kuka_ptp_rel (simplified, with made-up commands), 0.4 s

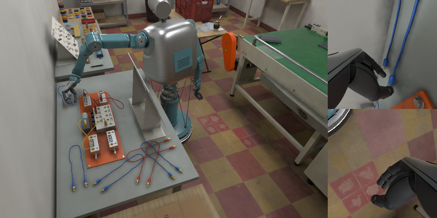R joints -11 14 0 33 -1 -18 2, -21 -416 363, -68 -22 -70, 73 -11 -67, 25, tips 15 27 124, 21 67 125, 4 67 126. L joints -10 108 -45 86 -118 65 -89, 140 770 824, -70 12 -70, -8 -99 -10, 14, tips 15 -26 124, 15 -67 125, 6 -44 74. Torso joints 229. Base. Camera -1139 1018 1795, 57 -48 -67, -63 -78 2

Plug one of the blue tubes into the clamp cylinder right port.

R: PTP_REL {A1 -0.16, A2 -0.04, A3 0.10, A4 0.32, A5 -0.18, A6 -0.17, A7 0.11}
R: GRIP(25.3)
L: PTP_REL {A1 -0.96, A2 -2.51, A3 1.77, A4 -1.68, A5 -1.63, A6 0.71, A7 -0.16}
L: GRIP(7.7)
L: SET_thumb({thumb_x -0.1, thumb_y -3.9, thumb_z 0.0})
L: SET_index({index_x 0.0, index_y 3.9, index_z 0.0})
